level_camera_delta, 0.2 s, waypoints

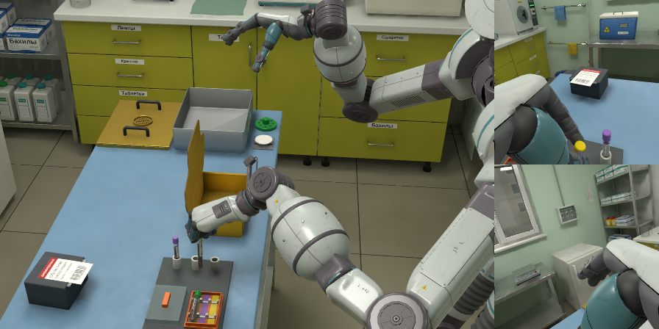R -15 777 1737, -72 63 -29, -54 -23 81, 119, tips 21 -14 152, 30 130 154, 6 130 155. L -123 1099 1354, -30 88 36, 87 10 48, 2, tips 21 -41 153, 25 -71 155, 9 -54 82. Base. Camera 1247, 0 55 84, 100 0 0

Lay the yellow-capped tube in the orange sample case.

R500500500t500500500i500500500 L508502480477512492499t501489497i502511496m500500497 B500500500
